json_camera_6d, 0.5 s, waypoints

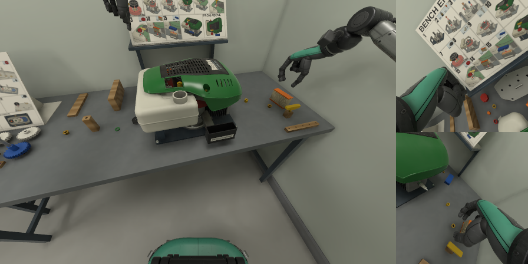R 361 -204 527, 1 66 75, -42 -68 60, 38, tips 15 20 124, 24 73 125, 6 74 125, -10 40 66, -22 39 60. L -250 -377 472, -12 51 85, 22 85 -48, 0, tips 21 -44 80, 17 -48 125, 6 -43 74, -10 -40 66, -22 -39 60. Base. Head 0 35. Camera 445, 0 -66 -75
{"right": {"position": [0.361, -0.204, 0.527], "rotation": [-0.909, 0.317, -0.270, -0.416, -0.680, 0.603], "gripper": 0.038, "thumb": [0.015, 0.020, 0.124], "index": [0.024, 0.073, 0.125], "middle": [0.006, 0.074, 0.125], "ring": [-0.010, 0.040, 0.066], "little": [-0.022, 0.039, 0.060]}, "left": {"position": [-0.250, -0.377, 0.472], "rotation": [0.969, -0.127, 0.210, 0.216, 0.849, -0.483], "gripper": 0.000, "thumb": [0.021, -0.044, 0.080], "index": [0.017, -0.048, 0.125], "middle": [0.006, -0.043, 0.074], "ring": [-0.010, -0.040, 0.066], "little": [-0.022, -0.039, 0.060]}, "base": [0.000, 0.000, 0.000], "head": [0.001, 0.620]}

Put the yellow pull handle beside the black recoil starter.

{"right": {"position": [0.438, -0.160, 0.577], "rotation": [-0.970, 0.184, -0.160, -0.243, -0.724, 0.645], "gripper": 0.038, "thumb": [0.015, 0.020, 0.124], "index": [0.024, 0.073, 0.125], "middle": [0.006, 0.073, 0.125], "ring": [-0.010, 0.040, 0.066], "little": [-0.021, 0.039, 0.059]}, "left": {"position": [-0.250, -0.377, 0.472], "rotation": [0.969, -0.127, 0.211, 0.217, 0.848, -0.483], "gripper": 0.000, "thumb": [0.021, -0.044, 0.080], "index": [0.017, -0.048, 0.125], "middle": [0.006, -0.043, 0.075], "ring": [-0.010, -0.040, 0.066], "little": [-0.022, -0.038, 0.059]}, "base": [0.000, 0.000, 0.000], "head": [0.002, 0.619]}
